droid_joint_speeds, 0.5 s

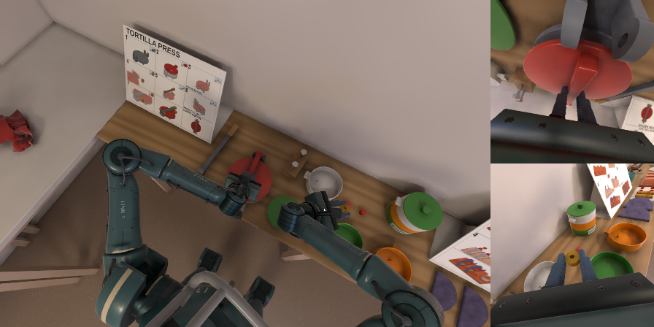R joints 130 18 -126 113 -107 100 132, 497 -197 166, 58 -67 -47, -75 -66 0, 25. L joints 116 32 -118 124 57 -73 -74, 488 112 69, 68 6 -73, -9 100 0, 18. Torso joints 306. Base. Camera 217 4 923, 33 16 -93, 47 -88 2

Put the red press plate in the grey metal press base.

[0.00, 0.00, 0.00, 0.00, 0.00, 0.00, 0.00, 1.00, -0.05, -0.01, -0.03, 0.00, -0.08, 0.01, 0.05, 1.00, 0.001, 0.000, 0.000, 0.000]
